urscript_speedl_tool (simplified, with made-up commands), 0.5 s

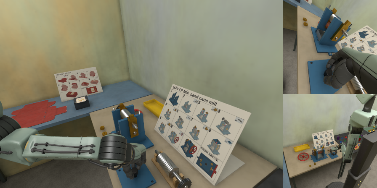R -83 513 427, 1 100 0, 32 0 95, 27, tips 20 31 148, 31 76 150, 8 77 150, -13 51 68. Base. Camera 553, -4 38 92, 99 10 0

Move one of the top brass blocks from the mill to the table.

speedl(in_tool([-0.001, 0.000, -0.047, 0.00, 0.00, 0.00]), a=5)
rq_move(164)
set_thumb([0.000, -0.002, 0.000])
set_index([0.000, 0.011, 0.000])
set_middle([0.000, 0.013, 0.000])
set_ring([0.000, -0.005, 0.018])
set_base([0.000, 0.000, 0.000])
